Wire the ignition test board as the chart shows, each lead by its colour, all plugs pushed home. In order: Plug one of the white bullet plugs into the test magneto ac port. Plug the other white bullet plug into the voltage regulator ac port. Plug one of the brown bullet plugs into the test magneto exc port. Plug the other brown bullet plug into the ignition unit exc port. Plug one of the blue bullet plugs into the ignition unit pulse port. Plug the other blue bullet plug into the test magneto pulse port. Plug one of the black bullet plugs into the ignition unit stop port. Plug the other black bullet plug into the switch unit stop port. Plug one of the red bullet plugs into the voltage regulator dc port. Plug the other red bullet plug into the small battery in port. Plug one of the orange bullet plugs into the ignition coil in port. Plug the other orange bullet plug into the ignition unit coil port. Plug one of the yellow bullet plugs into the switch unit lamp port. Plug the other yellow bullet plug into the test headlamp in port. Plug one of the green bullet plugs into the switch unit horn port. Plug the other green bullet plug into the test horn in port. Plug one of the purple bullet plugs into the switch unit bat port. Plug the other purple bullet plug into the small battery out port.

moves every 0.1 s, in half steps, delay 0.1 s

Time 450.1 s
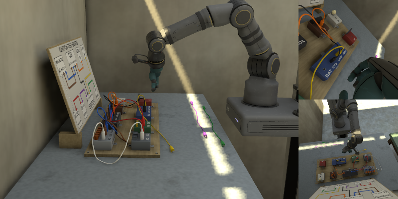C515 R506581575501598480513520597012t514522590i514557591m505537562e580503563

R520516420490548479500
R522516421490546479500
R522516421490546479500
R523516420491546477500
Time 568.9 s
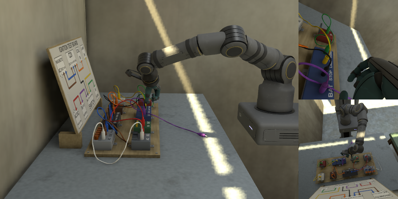C515 R504592584485598510558501582012t514522591i514556591m505537560e571525538

R594450449466508457500
R602470444464508456500i500500501m500500501
R606486442464508456500
R607496443462508455500
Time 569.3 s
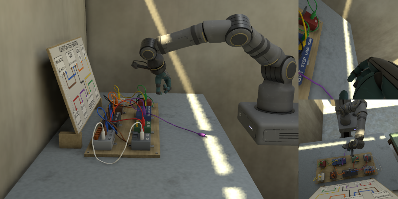C515 R515583578503600495561502580012t514522591i514556591m505537562e575517541

R607510440462508455500
R606522442462508455500
R601540446464508456500
R593560450464508456500
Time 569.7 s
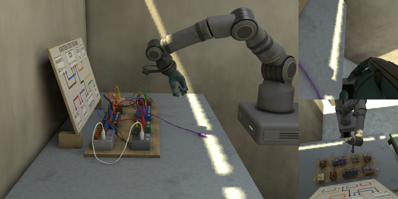C515 R534583567527593474565503576012t514522591i514557592m505537562e579512541

R575584460464508456500
R557602470464508456500
R542614479467506462500
R530614486471506467500
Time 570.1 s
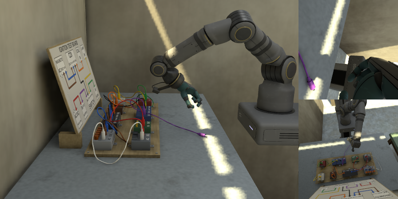C515 R547593560545578457568501573012t514522591i514557592m505537562e575516542

R521596492481504478500
R512570496
R506540499
hold
